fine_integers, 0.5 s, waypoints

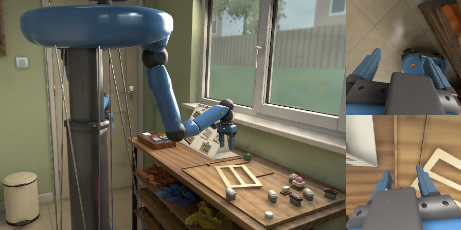R 414 -495 104, 8 -5 -100, -48 -88 1, 55. L 535 350 77, 0 0 -100, 0 -100 0, 94. Base. Camera -1073 -730 548, 92 34 -18, 35 -94 2
41367,-49536,10448,30106,-7670,1424,5483,53513,34992,7655,31414,0,-2,9400,0,0,0

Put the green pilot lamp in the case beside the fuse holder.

50391,-60067,9664,31428,-885,8,5482,53526,34993,7641,31417,0,-5,9400,-13,-17,-4
